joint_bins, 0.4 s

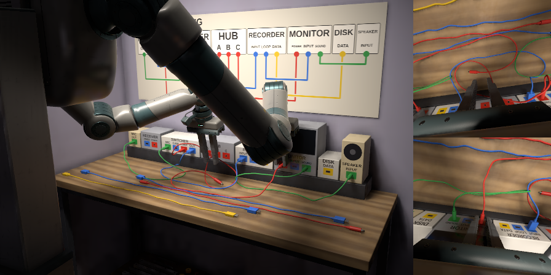R joints 30 28 -20 87 30 -93 23, 680 -360 93, 26 -2 -97, 11 99 0, 20. L joints 38 -9 -49 76 13 -97 44, 620 -117 88, 24 -2 -97, 11 99 0, 29. Torso joints 924. Base. Camera -599 -723 515, 86 44 -24, 45 -89 -3

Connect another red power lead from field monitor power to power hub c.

116 116 140 156 114 108 181 40 125 145 133 156 133 116 122 58 128 128 128 128
